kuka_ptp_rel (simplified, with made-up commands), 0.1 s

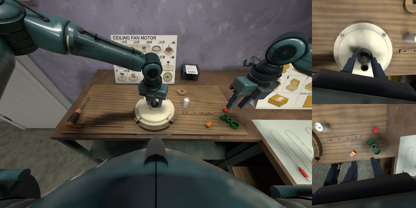R joints 86 72 -75 120 95 -100 43, 374 -311 157, 0 0 -100, 9 -100 0, 40. L joints 113 12 -119 100 102 -61 66, 443 7 93, 14 -4 -99, -27 -96 0, 44. Torso joints 386. Base. Head 0 48. Camera 108 0 462, 67 0 -74, 0 -100 0

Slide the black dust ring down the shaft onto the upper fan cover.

R: PTP_REL {A1 -1.98, A2 0.92, A3 -0.86, A4 -0.87, A5 -1.78, A6 2.20, A7 -6.12}
R: GRIP(38.1)
L: PTP_REL {A1 0.60, A2 0.25, A3 0.60, A4 0.09, A5 0.65, A6 -0.72, A7 -0.30}
L: GRIP(44.7)
